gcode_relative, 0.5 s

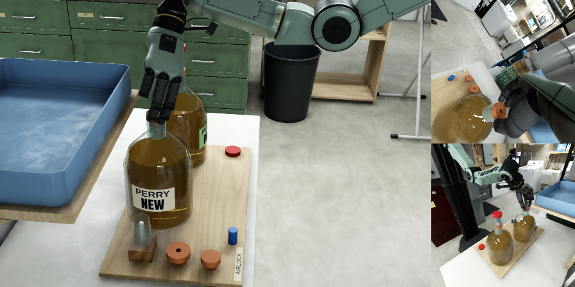R 788 55 295, 30 6 -95, -13 99 2, 39, tips 18 27 148, 31 86 149, 8 85 149, -14 52 68. Base. Camera 649 986 780, 1 -85 -52, -100 -3 2

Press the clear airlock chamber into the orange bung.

G91 G1 X-14.2 Y38.2 Z36.7 A-0.4 B0.7 C-6.7 S52.8
M100 (thumb) 0.7 -3.7 0.0
M100 (index) -0.1 3.9 0.1
M100 (middle) 0.0 3.8 0.1
M100 (ring) 0.1 -2.4 9.8
